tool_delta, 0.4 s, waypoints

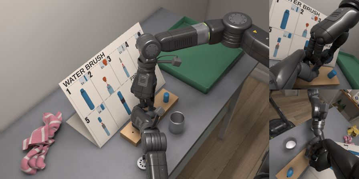R 41 876 695, 18 95 26, -37 31 -88, 19, tips 15 30 124, 24 63 125, 7 65 125, -10 40 59, -21 40 53. L 38 931 693, 42 50 75, 87 0 -49, 7, tips 15 -30 124, 17 -61 126, 6 -44 67, -10 -40 60, -21 -40 54. Camera 1008, -2 76 65, 100 2 0

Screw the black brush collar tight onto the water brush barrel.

R498499501494532601485t502519494i498491497m499491496r499502497l500501499 L501500500500500500493t503482494i502520492m500500496r500499498l500499497
